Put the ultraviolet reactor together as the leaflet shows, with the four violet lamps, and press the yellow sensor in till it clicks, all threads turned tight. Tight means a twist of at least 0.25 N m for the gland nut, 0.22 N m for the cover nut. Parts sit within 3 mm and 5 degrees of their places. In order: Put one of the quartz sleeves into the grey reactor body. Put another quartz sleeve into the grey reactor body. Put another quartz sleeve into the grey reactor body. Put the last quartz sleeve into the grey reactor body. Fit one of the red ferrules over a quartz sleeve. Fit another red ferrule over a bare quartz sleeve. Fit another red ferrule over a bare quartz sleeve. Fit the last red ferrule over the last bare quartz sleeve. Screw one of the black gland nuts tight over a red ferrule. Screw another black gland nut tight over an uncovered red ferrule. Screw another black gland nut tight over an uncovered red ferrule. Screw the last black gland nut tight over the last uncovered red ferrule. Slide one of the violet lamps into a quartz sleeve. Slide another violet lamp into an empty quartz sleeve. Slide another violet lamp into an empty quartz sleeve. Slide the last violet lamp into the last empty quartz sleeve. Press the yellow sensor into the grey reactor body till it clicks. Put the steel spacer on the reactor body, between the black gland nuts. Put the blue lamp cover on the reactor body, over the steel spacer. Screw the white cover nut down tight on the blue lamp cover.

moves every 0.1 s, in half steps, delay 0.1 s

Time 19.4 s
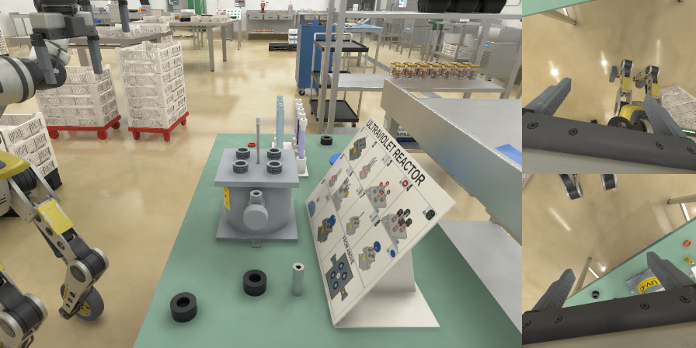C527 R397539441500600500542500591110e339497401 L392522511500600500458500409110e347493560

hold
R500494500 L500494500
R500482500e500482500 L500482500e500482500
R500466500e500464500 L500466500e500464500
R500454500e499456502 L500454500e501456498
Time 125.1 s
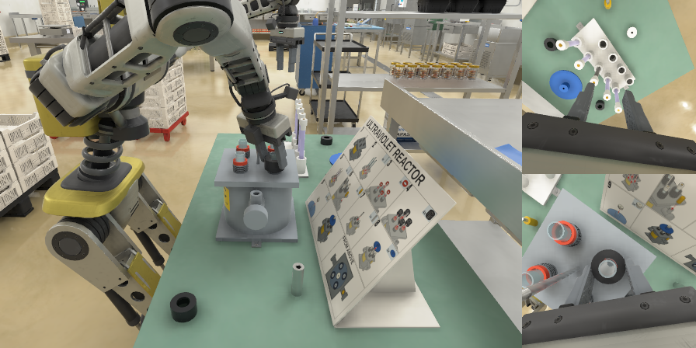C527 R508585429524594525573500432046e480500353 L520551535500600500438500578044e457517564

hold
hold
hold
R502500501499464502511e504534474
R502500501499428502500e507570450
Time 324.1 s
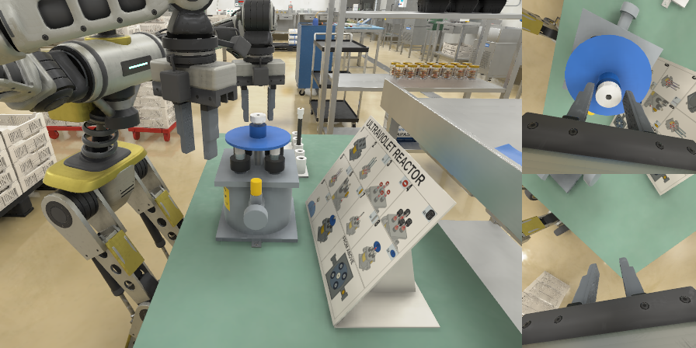C527 R477551365500600500585500448032e410512344 L498562440500600500597500526045e498514512

L500500500500386500500
L500500500500386500500e493478502
L500500500500386500500
L501500498500388500500
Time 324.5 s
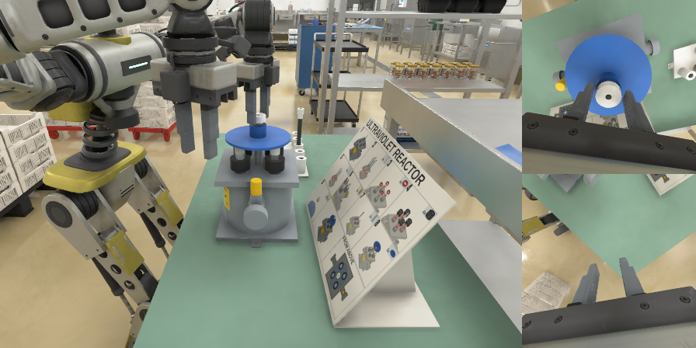C527 R477551365500600500585500448032e410512344 L498562440500600500542500591045e496510512

L500500500500388500500
L500500500500386500500
L500500500500386500500
L500500500500386500500
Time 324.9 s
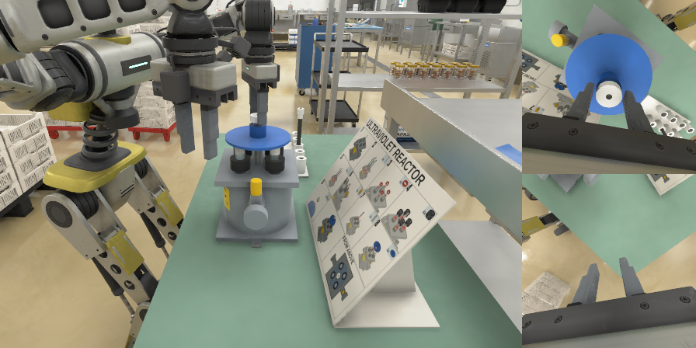C527 R477551365500600500585500448032e410512344 L498562440500600500458500591045e495506512

L500500500500386500500e486472498
L500500500500394500500
L500498500500434500500
L500500500500478500500
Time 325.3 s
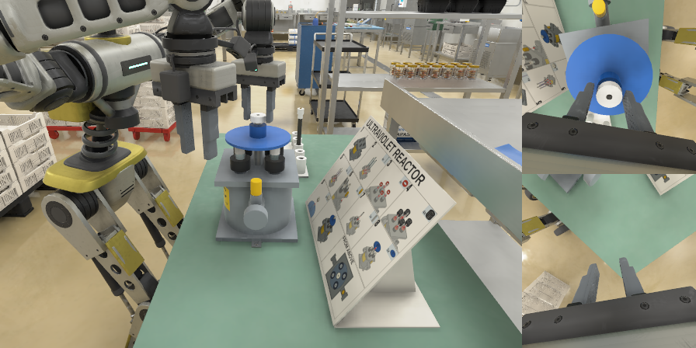C527 R477551365500600500585500448032e410512344 L498562440500600500406500534045e492501511

L500500500
hold
L500500500500508500460
L500500500500548500460
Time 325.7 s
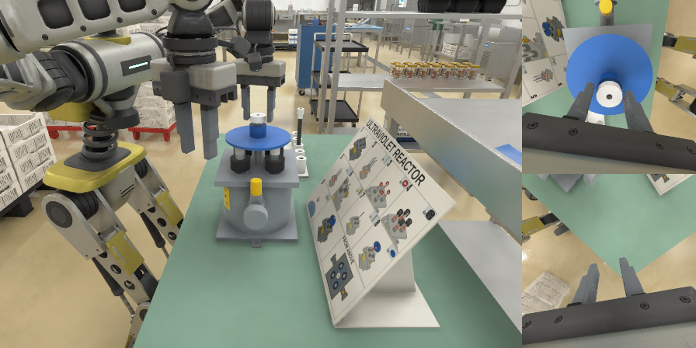C527 R477551365500600500585500448032e410512344 L498562440500600500405500531045e492500511

L500500500500592500462
L500500500500610500500
L500500500500614500500
L500500500500614500500
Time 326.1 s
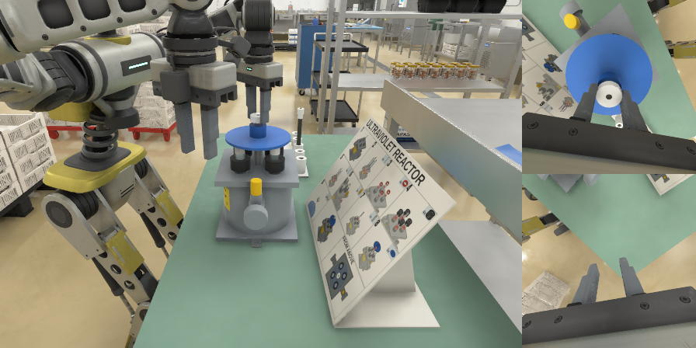C527 R477551365500600500585500448032e410512344 L498562440500600500445500583035e494504512

L500500500500614500500
L500500500500614500500
L500500500500614500500
L500500500500614500500
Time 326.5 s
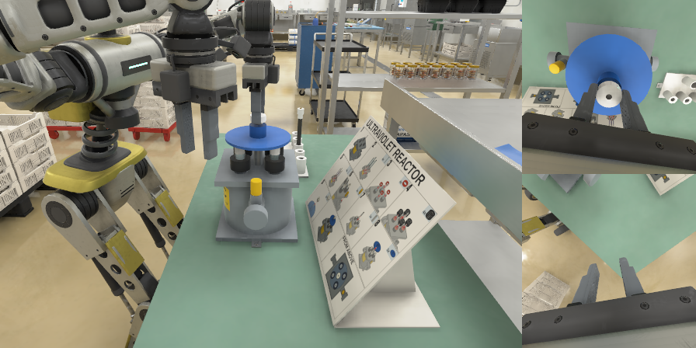C527 R477551365500600500585500448032e410512344 L498562440500600500528500596035e496509512

L500500500500614500500
L500500500500614500500e504510501
L500500500500614500500
L500500500500614500500
